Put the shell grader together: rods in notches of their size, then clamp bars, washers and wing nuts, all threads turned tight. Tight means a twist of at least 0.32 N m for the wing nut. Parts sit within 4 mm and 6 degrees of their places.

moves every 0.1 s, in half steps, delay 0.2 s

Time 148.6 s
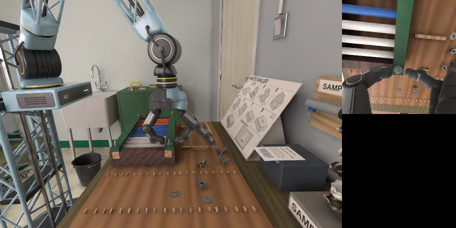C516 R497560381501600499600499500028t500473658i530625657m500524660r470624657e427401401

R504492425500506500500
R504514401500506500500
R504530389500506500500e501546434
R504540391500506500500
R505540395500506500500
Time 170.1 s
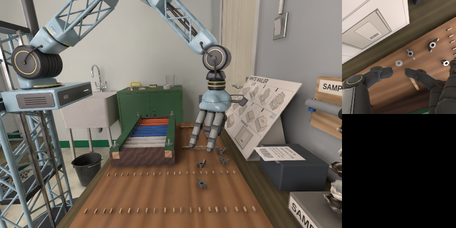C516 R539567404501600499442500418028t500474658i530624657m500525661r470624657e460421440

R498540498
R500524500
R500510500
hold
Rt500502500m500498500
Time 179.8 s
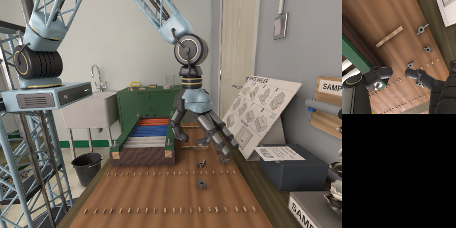C516 R516562379500600500579500439028t500473658i530625657m500524660r470625657e442410409

hold
hold
R500498502
hold
hold
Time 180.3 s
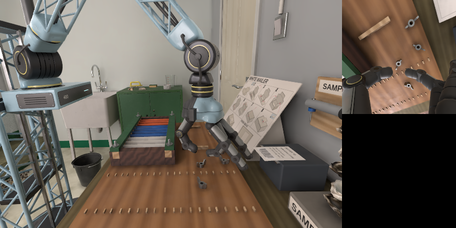C516 R520566372500600500582500443028t500473658i530625657m500524660r470625657e445416404

R500514500
R500530502
R500548502
R500552500
R500540500
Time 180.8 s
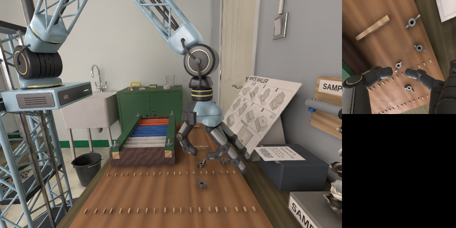C516 R521569372500600500582500443028t500473658i530625657m500524660r470625657e446417404

R500524500
R500510500
hold
hold
Rt500502500m500498500
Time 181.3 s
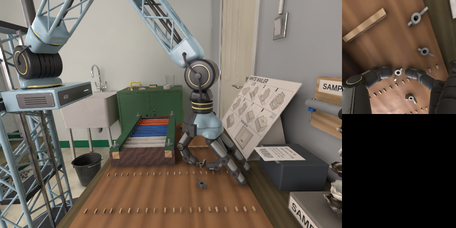C516 R521577372501600500582499443028t500473658i530625657m500524660r470625657e450422403

Rt500505500m500495500
hold
Rt500504500m500495500
R500500500t500503500m500495500
Rt500503500m500495500
Rt500503500m500495500
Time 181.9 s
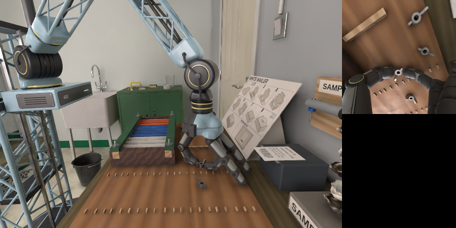C516 R521577372500600500582499443018t500478658i530625657m500519660r470625657e450422403

Rt500504500m500495500
Rt500500499m500499499
Rt500501498i500495504m500496497r500496503
Ri500493506r500493506
Rt500503499i500492506m500495498r500493506
Ri500492506r500492506
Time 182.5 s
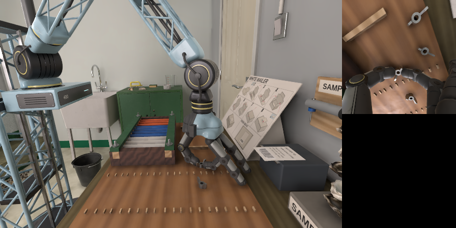C516 R521577372500600500582499443012t500479658i530622659m500515659r470622659e450422403

Ri500492506m500496499r500492506
R500500500500500500500i500492505r500492506
Ri500492505r500492506e497500494
R498496500i500492505r500492506
R496484502
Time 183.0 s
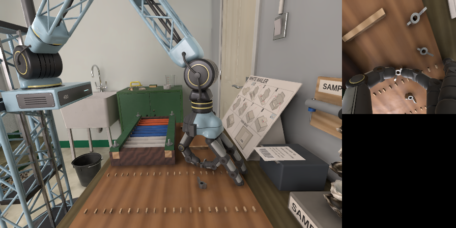C516 R521577372502600499582498443011t500480658i530613666m500514660r470616664e450422403

R490460505i500493505r500492505
R483436508i500493504
R461414514i500493504r500496503
R438404525500502500500r500495503
R415412533r500497502
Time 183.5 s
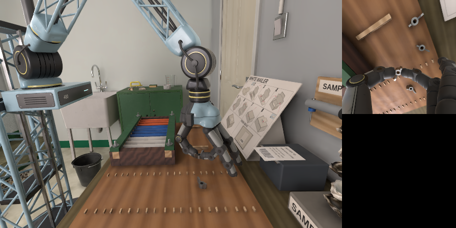C516 R518567373501600499582498443011t500480658i530604672m500514660r470607670e446416404

R405432536500502502500r500500499
R421460529r500500499
R446480520r500499500
R473494509r500496502
hold
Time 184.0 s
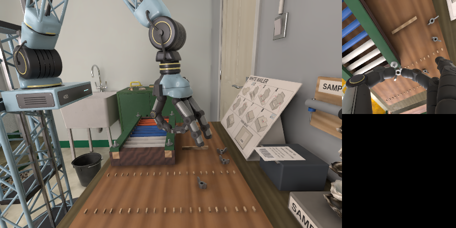C516 R499550380502600499581498442011t500480658i530600674m500514660r470603672e428396412

hold
hold
R500510500
R500520500
R500530500
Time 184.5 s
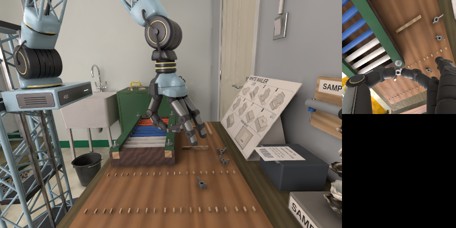C516 R496550381501600499581499442011t500480658i530600674m500514660r470600674e426395413

R500530500500502500500
R498526500
R500520500
R500512500
R500508500
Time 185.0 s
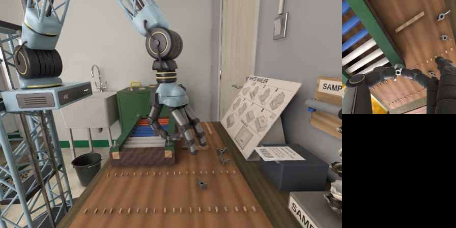C516 R496557381501600499581499441011t500480658i530600674m500514660r470600674e430398411

hold
hold
hold
R500502500m500497499
R500504500t500501500m500499500
R500504500t500499500m500501500
